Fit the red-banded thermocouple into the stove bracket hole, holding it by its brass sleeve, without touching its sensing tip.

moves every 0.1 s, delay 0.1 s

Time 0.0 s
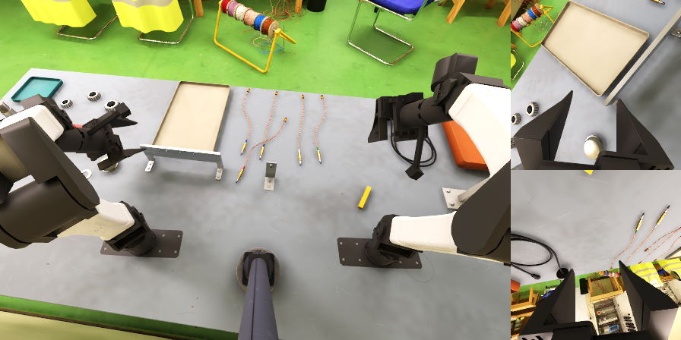C559 R586630353483584552402488487075 L422632359534577554532545417075

hold
R496500500499501500500
R488500501498502501490
R475499502495504501500
R462499504492506502494
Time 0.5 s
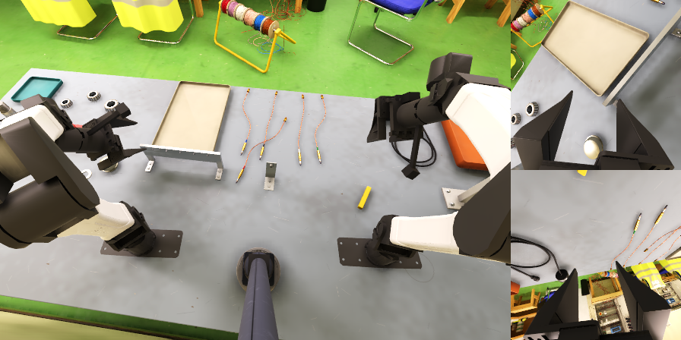C559 R583630353483585551401487489065 L422632359534577554532545417075

R451500505491508501500
R445501504491509500494
R443501502491508500500
R444501501491508499493
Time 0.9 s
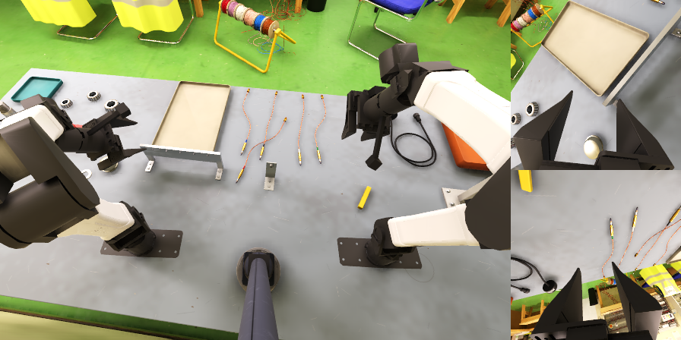C559 R563630355487590542401485501053 L422632359534577554532545417075

R444502499492509498500
R444503497492509498494
R444505495493508498500
R445507494494508497494
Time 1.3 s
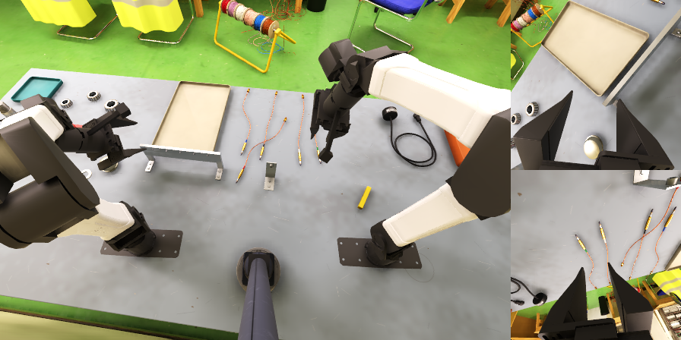C559 R541631355493594533402487515040 L422632359534577554532545417075

R446508491495508496500
R446507490495508496494
R446507488496508496500
R445507486497508496494
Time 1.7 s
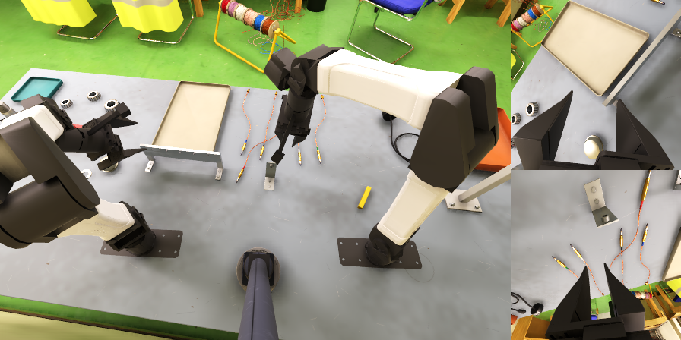C559 R519634352500596527404493526028 L422632359534577554532545417075

R446509483498507496500
R448511482498507496500
R456518484499506496500
R469528489499504497500
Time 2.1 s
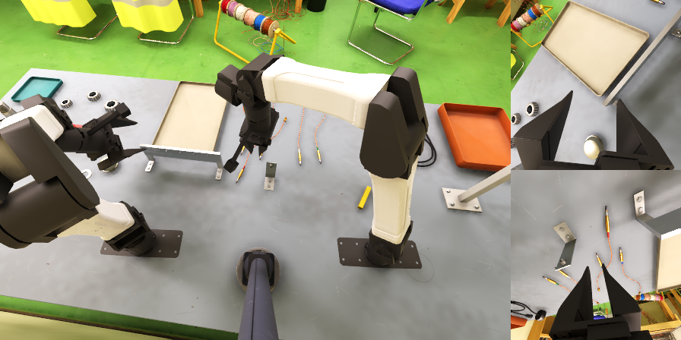C559 R498637346507597524407498536022 L422632359534577554532545417075

R482530492499502498500
R493523497500501499497
R498515499500500500497
R500510500500500500500
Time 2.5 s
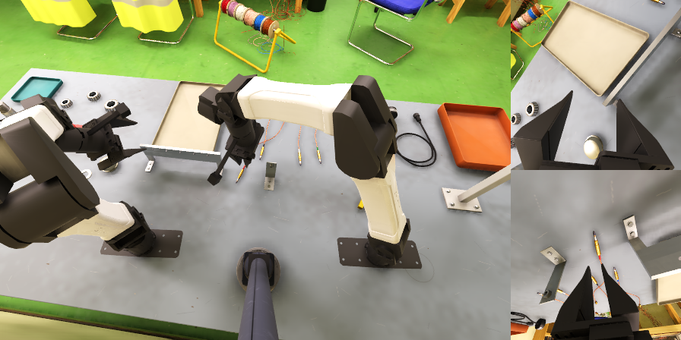C559 R492647344510597524408500539019 L422632359534577554532545417075

R500506500
R501504500
hold
hold
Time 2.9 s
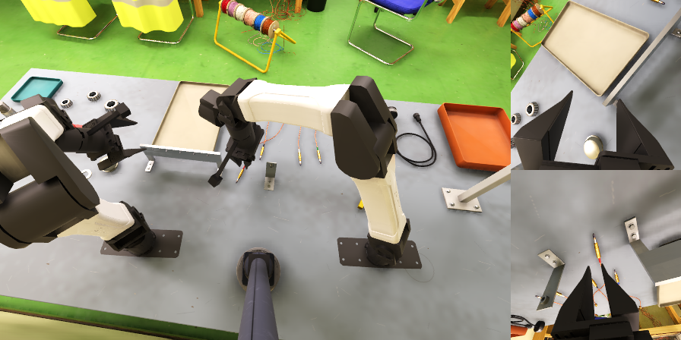C559 R492648344509597524408499539019 L422632359534577554532545417075

R500503500
R499507500
R499511501
R498516501500501500500
R497519500500501501500
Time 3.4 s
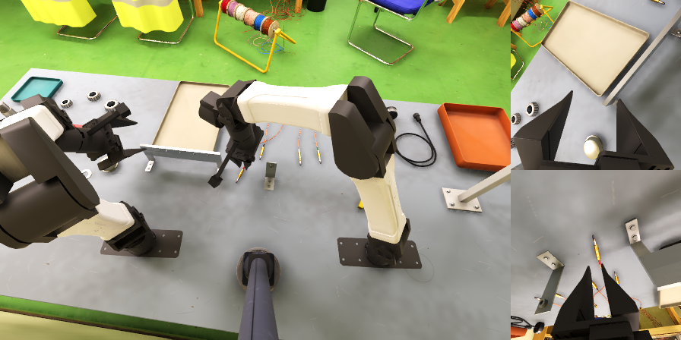C559 R491650344509597524408499538019 L422632359534577554532545417075

R498518499
R499514499500500500500
R499510499
R499507499
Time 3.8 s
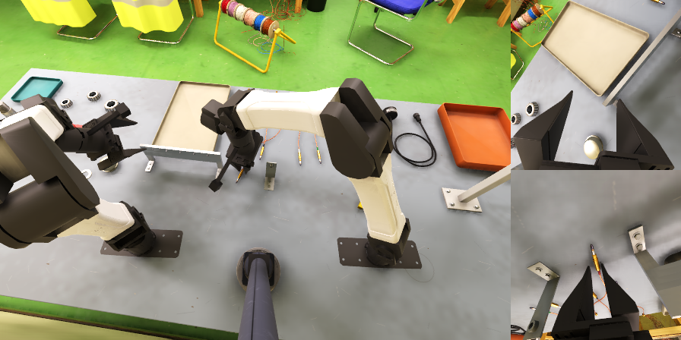C559 R490656344509597524408498539019 L422632359534577554532545417075

R499508499500500500481
hold
hold
R499508499
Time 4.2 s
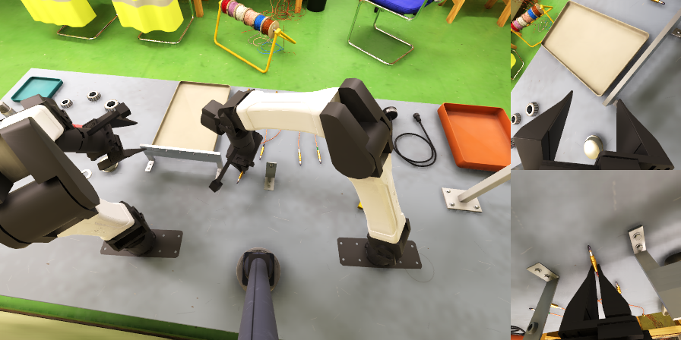C559 R490656344508597524408498539007 L422632359534577554532545417075

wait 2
R499501501
R501494505
R507483510500497499500
R515475516500494500500
R526472520500491501500
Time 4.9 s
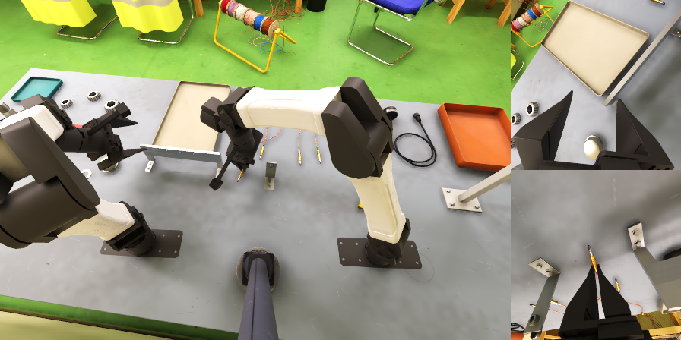C559 R492653345509597524407499538007 L422632359534577554532545417075

R533473521501489501500
R537476520501488501500
R537480517501488500500
R531485510500490500500
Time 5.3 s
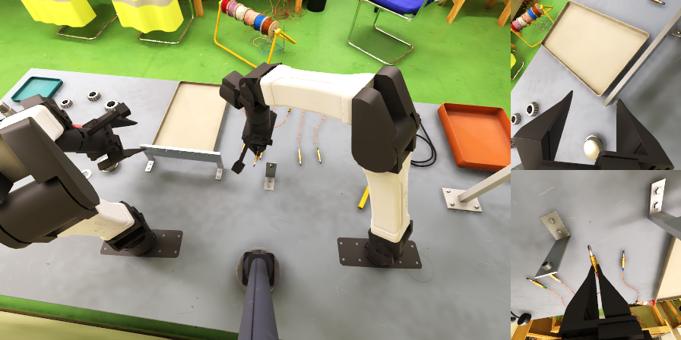C559 R504644353505597525403499524007 L422632359534577554532545417075

R522490503500493500500
R512494497500496501500
R505496494
R501497494
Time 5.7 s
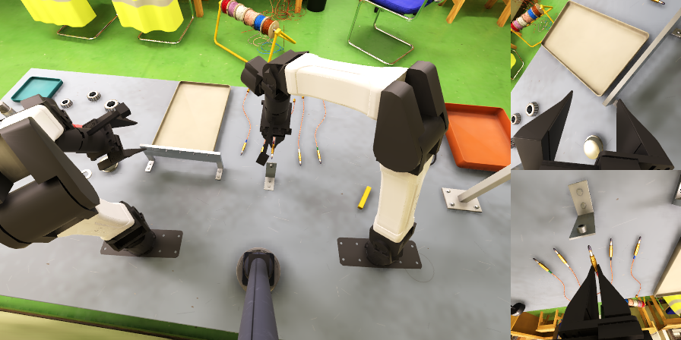C559 R513640355503597525401499514007 L422632359534577554532545417075

R500498496501500500500
hold
hold
R499498500
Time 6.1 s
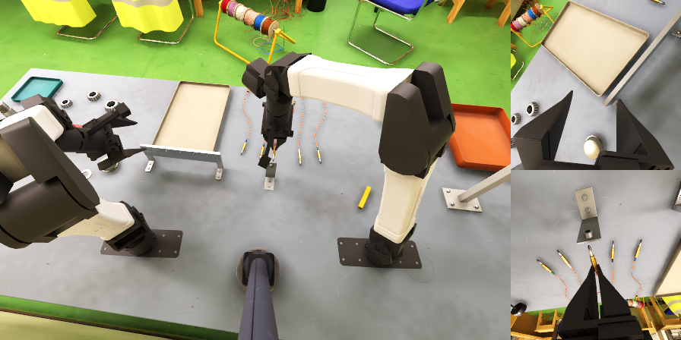C559 R514639353503597525401499514007 L422632359534577554532545417075

hold
hold
hold
hold
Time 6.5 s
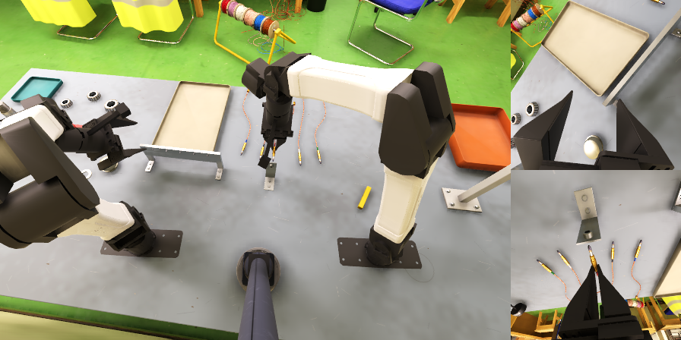C559 R514640353503597525401499514007 L422632359534577554532545417075

R498498497
R496499494
R496499491
R497499490
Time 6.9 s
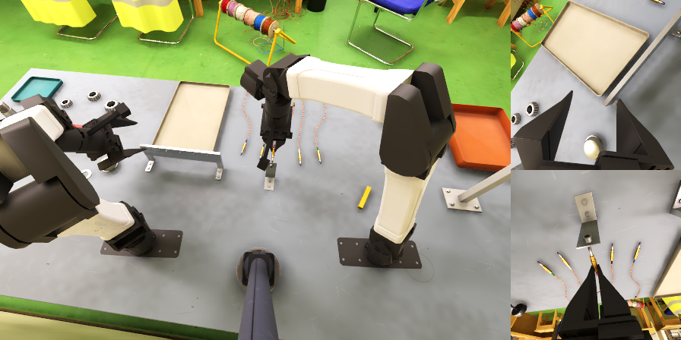C559 R513640351503597525401499514007 L422632359534577554532545417075

R498498490
R498498491
hold
hold
